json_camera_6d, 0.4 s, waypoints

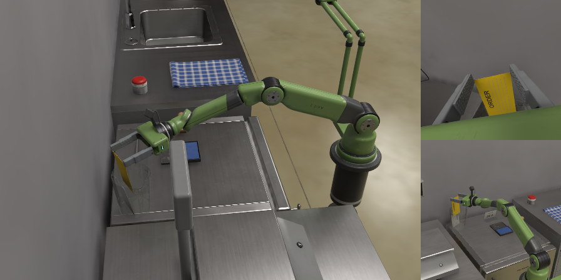R -264 45 1371, -82 45 -37, -57 -49 66, 75. Camera 1083, -1 -80 -60
{"arm": {"position": [-0.264, 0.045, 1.371], "rotation": [-0.115, -0.750, -0.652, -0.567, -0.489, 0.663], "gripper": 0.075}}

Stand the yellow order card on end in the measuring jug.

{"arm": {"position": [-0.263, 0.096, 1.409], "rotation": [-0.115, -0.750, -0.652, -0.567, -0.489, 0.663], "gripper": 0.073}}
